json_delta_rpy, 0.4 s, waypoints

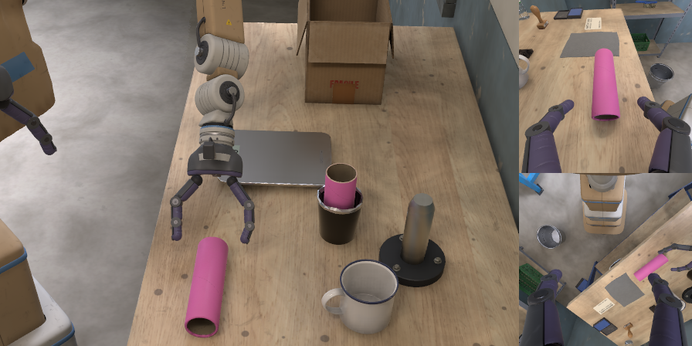R 283 27 330, 0 0 -100, 0 100 0, 126, tips 0 -74 146, 0 74 147. L 334 315 66, 55 -55 -63, -71 -70 0, 96, tips 0 57 146, 0 -56 147. Camera 1021 -185 894, -58 51 -64, 67 75 0

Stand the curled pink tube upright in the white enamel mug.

{"right": {"position": {"x": 0.5, "y": 0.2, "z": -0.1}, "rotation": {"roll": 0.1, "pitch": -0.1, "yaw": 0.0}}, "left": {"position": {"x": 25.5, "y": -25.4, "z": -30.0}, "rotation": {"roll": -0.5, "pitch": -0.2, "yaw": 0.5}, "grip": 0.52, "thumb": {"thumb_x": 0.0, "thumb_y": -12.8, "thumb_z": 0.0}, "index": {"index_x": 0.0, "index_y": 19.2, "index_z": 0.0}}}
